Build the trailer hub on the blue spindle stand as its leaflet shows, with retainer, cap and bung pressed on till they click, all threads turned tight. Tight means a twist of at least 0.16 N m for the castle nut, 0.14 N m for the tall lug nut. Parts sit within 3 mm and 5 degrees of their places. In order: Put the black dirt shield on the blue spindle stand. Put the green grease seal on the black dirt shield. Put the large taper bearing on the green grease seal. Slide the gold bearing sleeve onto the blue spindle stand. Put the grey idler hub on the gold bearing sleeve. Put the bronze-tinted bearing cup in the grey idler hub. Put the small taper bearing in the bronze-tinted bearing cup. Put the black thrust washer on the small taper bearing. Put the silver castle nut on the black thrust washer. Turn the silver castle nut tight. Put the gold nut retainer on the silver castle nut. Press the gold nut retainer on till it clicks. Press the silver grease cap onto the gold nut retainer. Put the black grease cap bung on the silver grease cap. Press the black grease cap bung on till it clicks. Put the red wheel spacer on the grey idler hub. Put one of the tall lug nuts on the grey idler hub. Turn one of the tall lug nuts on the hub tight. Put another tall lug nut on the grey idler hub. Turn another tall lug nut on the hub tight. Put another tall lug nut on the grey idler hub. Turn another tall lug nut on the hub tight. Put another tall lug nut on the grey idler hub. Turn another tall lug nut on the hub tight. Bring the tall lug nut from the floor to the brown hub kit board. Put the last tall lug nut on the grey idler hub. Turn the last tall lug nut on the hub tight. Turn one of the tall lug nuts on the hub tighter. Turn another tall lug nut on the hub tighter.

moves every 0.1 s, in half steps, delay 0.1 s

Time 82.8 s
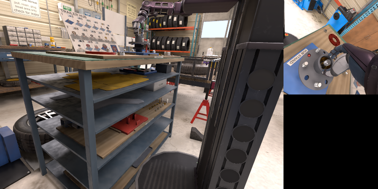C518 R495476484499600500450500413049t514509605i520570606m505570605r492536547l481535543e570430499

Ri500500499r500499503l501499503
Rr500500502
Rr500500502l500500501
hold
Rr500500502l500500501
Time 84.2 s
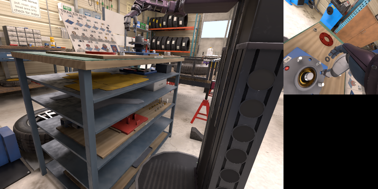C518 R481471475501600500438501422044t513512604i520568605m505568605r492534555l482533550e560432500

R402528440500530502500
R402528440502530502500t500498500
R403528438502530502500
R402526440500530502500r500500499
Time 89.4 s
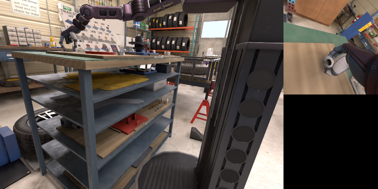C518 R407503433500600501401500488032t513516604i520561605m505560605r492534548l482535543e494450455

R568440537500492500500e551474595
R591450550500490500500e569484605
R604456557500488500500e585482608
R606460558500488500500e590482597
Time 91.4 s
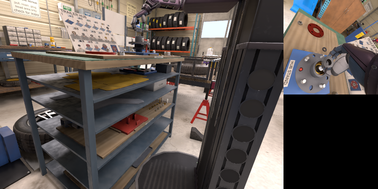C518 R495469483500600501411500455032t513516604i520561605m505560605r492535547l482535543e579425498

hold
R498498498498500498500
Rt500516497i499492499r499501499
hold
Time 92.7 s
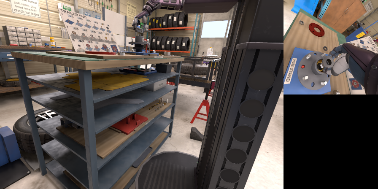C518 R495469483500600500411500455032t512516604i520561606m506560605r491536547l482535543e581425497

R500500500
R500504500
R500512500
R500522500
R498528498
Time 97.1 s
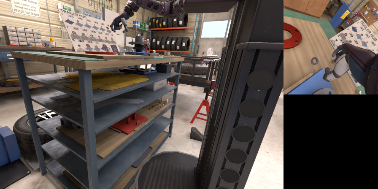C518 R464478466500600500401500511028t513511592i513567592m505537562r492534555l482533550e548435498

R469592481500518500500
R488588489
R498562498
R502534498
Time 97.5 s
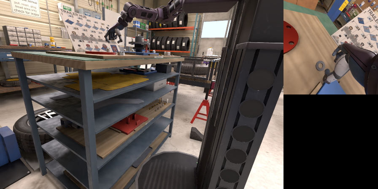C518 R458494463500600500402500522031t513509591i513569591m505537563r492534555l482533550e538444495

hold
hold
hold
R500522498
R498546498500502500500
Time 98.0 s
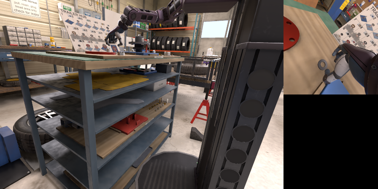C518 R458497463500600500402500522031t513509591i513569591m505537563r492534555l482533550e539446494

R499560496
R498552498e495518493
R500532498
hold
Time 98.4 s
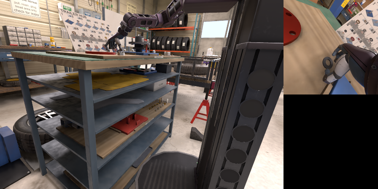C518 R458506463500600500403500523031t513509591i513569591m505537563r492534555l482533550e538450493

R500502498
Rt501503499i500495500
R500502498t501505499
Ri500495500
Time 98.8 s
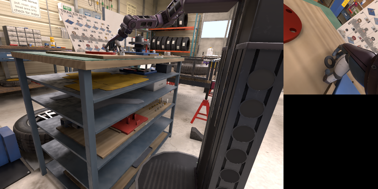C518 R458507463500600500403500522029t513510591i513567591m505537563r492534555l482533550e538450493

Rt501505500i501495500
hold
Ri501495500
Rt500499500i500499500
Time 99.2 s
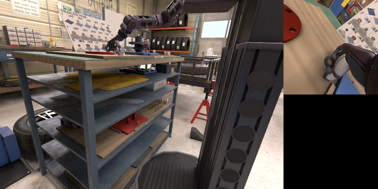C518 R458507463500600500403500523022t514515590i514563591m505537563r492534555l482533550e538450493

Rt499500500i500498500m500500499r500500499l501500499
Rt500502500i501496499m500500497r500500497l501500498
hold
Rt501504499i501494499m500500497l501500498
Rm500500497r500500498l500500498
Rr500500498
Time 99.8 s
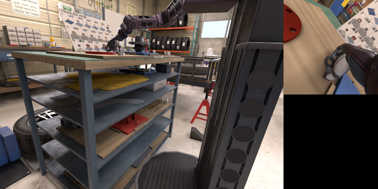C518 R458507463500600500403500523021t513516590i514561591m505537559r492534553l482533548e538450493

Rm500500497r500500498l500500498
R500486498r500500498
R500458498t500503499m501500498l501501498
R500426498
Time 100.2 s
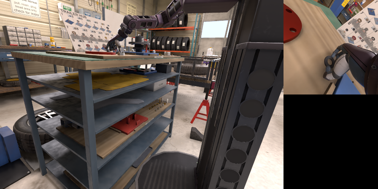C518 R458507463500600500403500523020t514516591i514561592m505537556r492533551l482533546e538450493

R504400499
R519394508m500501499r500501499l500501499
R539400519500498500500
R561416532500496500500
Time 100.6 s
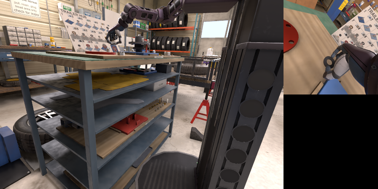C518 R459491464500600500403500523020t514516591i514561592m506537555r492534549l482534544e539443495

R579432540500494500500
R590448546r500501499
R596462549500496498500
R595468551500494498500
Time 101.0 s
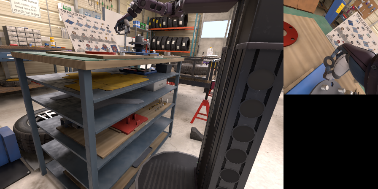C518 R474477472499600500402499520021t514516591i514561592m506538554r492535548l482535544e560433500

R597472552500494500500
R586482545500494500500
R567500533
R540512521
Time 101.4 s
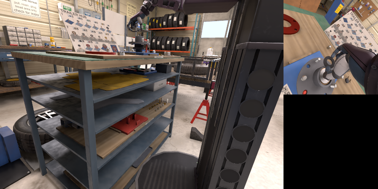C518 R490472481499600501401499517021t514516591i514561592m506538554r492535548l482535544e577426498

R517512508
hold
hold
hold
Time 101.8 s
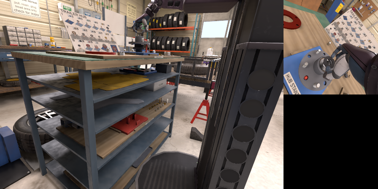C518 R495474483499600500401499516021t514516591i514561592m506538554r492535548l482535544e584424496

R500500500490500500500
R500502502479500502500
R499502504472500504500
R499504504472500504500
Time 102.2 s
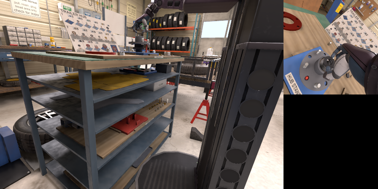C518 R495474483499600494401500516021t514516591i514561592m506538554r492535548l482535544e584424496

R500510502
R500516500
R498522498
R498522498500500500500t499502499i500496498
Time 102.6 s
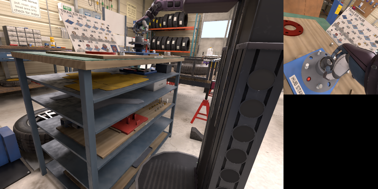C518 R496476484497598482401500516021t514516591i514561592m506538554r492535548l482535544e585423496

R498516498t500501500i500499500
Rt500499500i500501500
Rt500496500i500503500
Rt499494500i500506500
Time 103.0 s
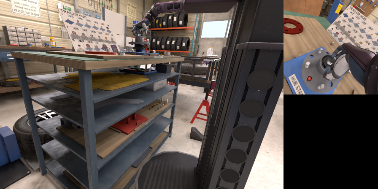C518 R495479484497598482401500516021t514516591i514561592m506538554r492535548l482535544e585424496

Rt498495500i499507500m500499504r500499503l500499503
Rm500500505
Rm500500505
R500496498t500498500m500500504r500500502l500500501
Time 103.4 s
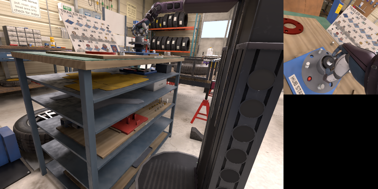C518 R495479484497598482401500516030t512511591i513569592m506537558r492534551l482534546e585424496

R500478498l500500501
R500456498m500499502r500500502l500500501
R498444498t500501500l500500501
R498446498r500500502l500500501
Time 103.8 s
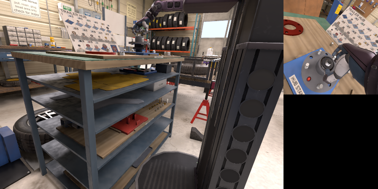C518 R496475484497598482401500516031t513509591i513569592m506537561r492534552l482534547e586423496

R498464498l500500501
Rr500500502l500500501
Rl500500501
Rl501499502
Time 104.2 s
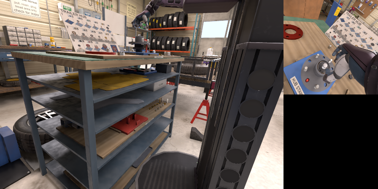C518 R495468484497598482401500516030t512510591i513569592m506536562r492534554l482534548e586423496

hold
Rt501499501i500500501m499500501
Rt501496506i501505507m499501510
Rt502490511i502513512m499512529
Rt500484511i505516510m499537539
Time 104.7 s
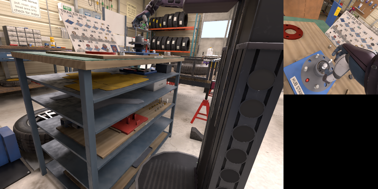C518 R495468484497598482401500516034t513508595i513573597m505536569r492534555l483533550e586423496

Rt501484506i505512504m501549530
Rt500490502i505505501m501540513
Rt499496499i503502500m501521501
hold
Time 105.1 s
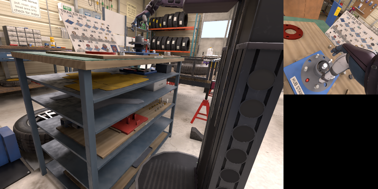C518 R495468484497598482401500516081t514490603i519589604m505585606r492534555l483533550e586423496

Rt499499500
Rm500501500
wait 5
R494506478500486500500t500512501i500492501m500492500
R490510459502472500500t500517501i500484501m500487500
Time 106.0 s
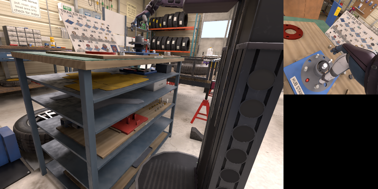C518 R495468484497598482401500516081t513489603i520589604m505590605r492534555l483533550e586423496

R488516444504462501500i500486501m500488500
R488516442504460501500t500512500i500488500m500488500
R487518438504458499500i500495500m500488500
R486516440504458499500t500506500i500496500m500495500
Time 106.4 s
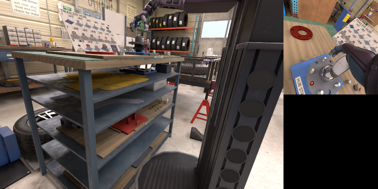C518 R494471475501599484400500495054t513507604i520572606m505575605r492534555l483533550e582424497

R486516440504458501500i500496500m500495500
R488516440502458500500t500506500m500498500l500500499
R488516440502458502500t501519497i499491499m500491498r500500498l500500498
R488516440503458503500t500506500i500496500m500497500r499500500l500500499e452516506
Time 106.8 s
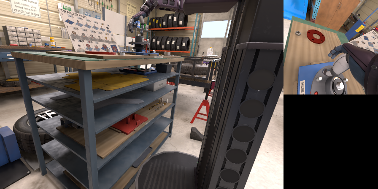C518 R491474464505599487406500467041t513513604i520566605m505567605r492534555l483533550e574428499

R486516440503458503500t499494500i500501500m500501500r500500501l500500501e450512506
R487516438503458503500t499489501m500503501r500500501e446514503
R489516438504458501500i500503500
R488518440502458500500
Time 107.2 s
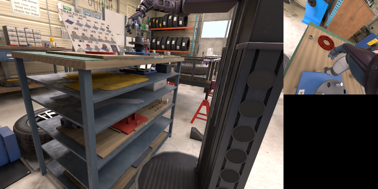C518 R489477453506599491418500443037t512515604i520564605m505565605r492534556l482533550e564431500

R488516440502458502500
R488518440502458502500
R489516438503458505500
R489516438501458504500
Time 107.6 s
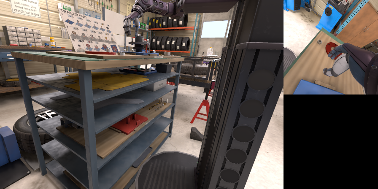C518 R487480443507600494437500422040t512513604i520566605m505566605r492534556l482533550e553435499

R488516440501458504500
R488516440502458502500
R488516440502458502500
R489516438501458504500
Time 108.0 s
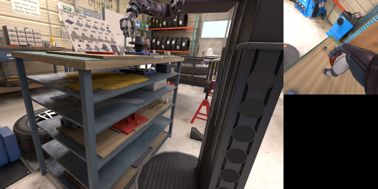C518 R485484432506600497461500408040t512513604i520566605m505566605r492534556l482533550e540440496

R490516441501458504500
R490518441501458504500
R490518441501458504500
R491516439499458504500e437514460
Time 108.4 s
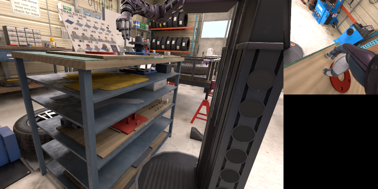C518 R482487421504600499488500401040t512513604i520566605m505566605r492534556l482533550e528444490

R490516441499458504500e439512458
R490516441499460504500
R491514447501464504500
R492512453499468504500
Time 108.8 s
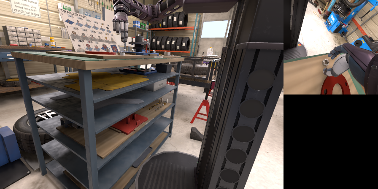C518 R480490410502600500515499401040t512513604i520566605m505566605r492534556l482533550e516447482

R496508471500480502500
hold
hold
hold
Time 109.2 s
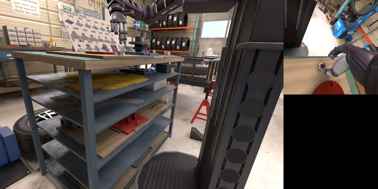C518 R479492404501600500530499405040t512513604i520566605m505566605r492534556l482533550e510449477

hold
R497522497502504502500
R495544497502506502500
R495558497
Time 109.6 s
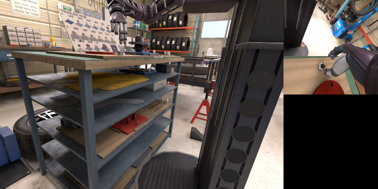C518 R479493404500600500529500404040t512513604i520566605m505566605r492534556l482533550e510450477

R498554498
R500536498
hold
hold
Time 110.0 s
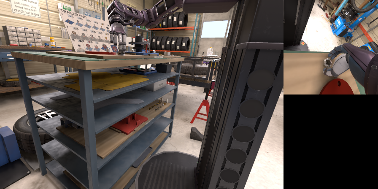C518 R478503404500600500527500404040t512513604i520566605m505566605r492534556l482533550e512455475

Rt500505500i500495500m500495500
hold
Rt500505500i500495500m500495500
Rt500504500i500495500m500495500
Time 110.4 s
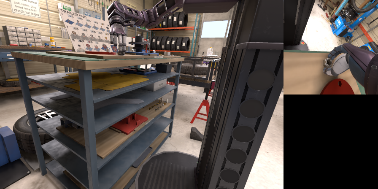C518 R478503404499600500527500404033t512516604i520562605m505562605r492534556l482533550e512455475

Rt500504500i500495500m500495500
Rt500504500i500495500m500495500
Rt500501500i500495500m500497500
Rt500504499i500498499m500498499
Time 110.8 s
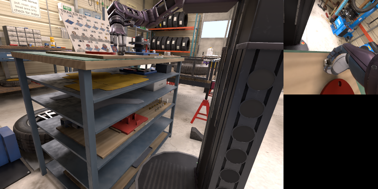C518 R478503404499600500527500404025t512520605i520557605m505557606r492534556l482533550e512455475

Rt501511497i499496498m500496498r500500498l500500498
Rt502518495i499493498m500493497
Rt502518495m500492497r500500497l501500498
Ri499491498m500491497l501501498
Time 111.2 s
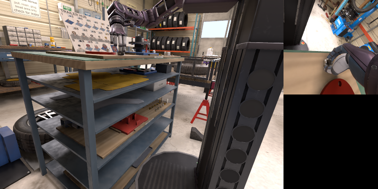C518 R478503404499600500527500404023t513521604i520556605m505556605r492534554l482533549e512455475

Rr500500498
Rr500500498l500500498
Rr500500498l500500498
hold
Rr500500498l500500498
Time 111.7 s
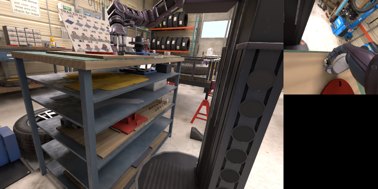C518 R478503404499600500527500404022t513521604i520556605m506556605r492534551l482533546e512455475

hold
hold
Rr500501498l500501499
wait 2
R500484498
R500464498r499501499l500501499
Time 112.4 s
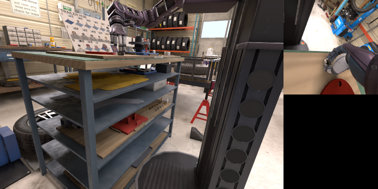C518 R478503404499600500527500404022t513521604i520556605m506556605r492535548l482534543e512455475

R500450498
R500448498
R502462498e495476505
hold
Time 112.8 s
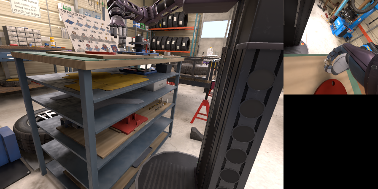C518 R478495404499600500527500404022t513521604i520556605m506556605r491536547l482535542e511451476

hold
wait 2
R500494498
R501482496e500484500
R501468496e500468500
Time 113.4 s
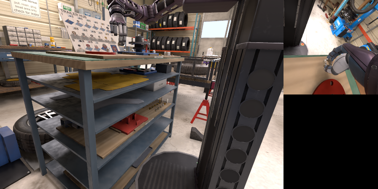C518 R478493404500600500527500404022t513521604i520556605m506556605r491536547l482535542e510449477

R501454496e500452500
R500444498e500446502
R500438498e500444502
R500442498e500448502
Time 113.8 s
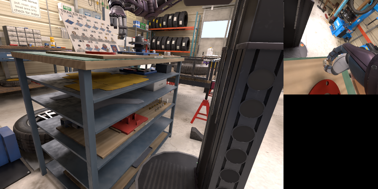C518 R478485404499600500527500404022t513521604i520556605m506556605r491536547l482535542e510442477

R500448498e500450500
R500452498e500452500
R502454498e502452500
R503448497e500450500
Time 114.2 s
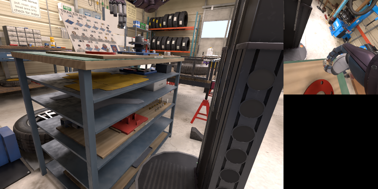C518 R478475404499600500527500404022t513521604i520556605m506556605r491536547l482535542e510432477

R503448497e500450500
R500448498e500450500
R500452498e500452500
R500458498e502456500
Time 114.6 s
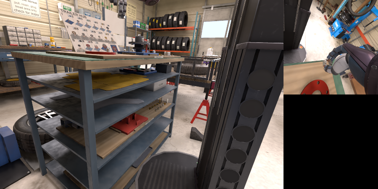C518 R478465404499600500527500404022t513521604i520556605m506556605r491536547l482535542e510422477

R500468498e502460498
hold
R501494496
hold
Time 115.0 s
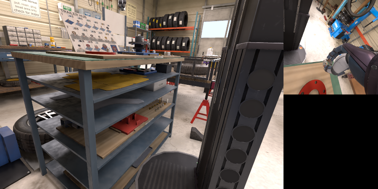C518 R478459404499600500527500404022t513521604i520556605m506556605r491536547l482535542e510415477

hold
hold
hold
B498493500
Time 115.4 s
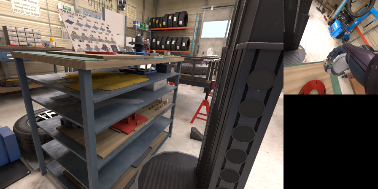C518 R478459404499600500527500404022t513521604i520556605m506556605r491536547l482535542e510415477

B494481500
B490467500
B486456500
B484448499
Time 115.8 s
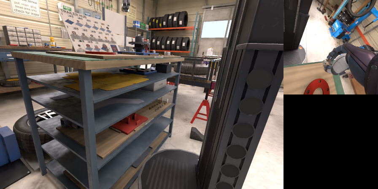C518 R483459411500600501527501404022t513521604i520556605m506556605r491536547l482535542e514415483

B483446499
B484449500
B487458500
B491469500
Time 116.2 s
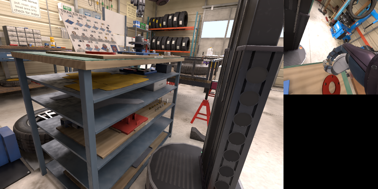C518 R497459431499600500527500404022t513521604i520556605m506556605r491536547l482535542e527415501

B495484500
Rt503516496i499490498r500501500
Rt502512497i499493498m499496498
Rm499496499
